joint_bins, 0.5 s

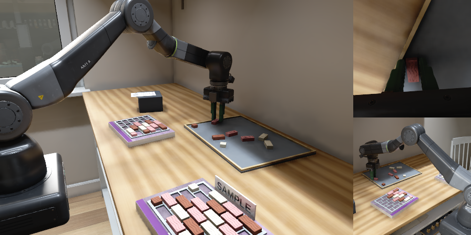R joints -15 67 41 0 72 -12, 756 125 25, 0 0 -100, 46 -89 -1, 22. Torso joints 394. Base. Camera 191 -702 370, 40 86 -32, 90 -43 -2

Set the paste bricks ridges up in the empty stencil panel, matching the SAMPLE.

128 124 128 128 133 126 1 128 128 128 128
